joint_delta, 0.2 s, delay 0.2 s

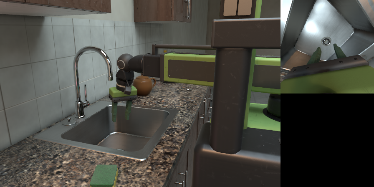R joints -79 56 -4 -78 30, 190 615 222, 11 20 -97, -76 65 5, 51. Torso joints 712. Camera -652 177 597, 89 36 -27, 37 -93 -2

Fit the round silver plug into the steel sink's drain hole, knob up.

R462572510562378495
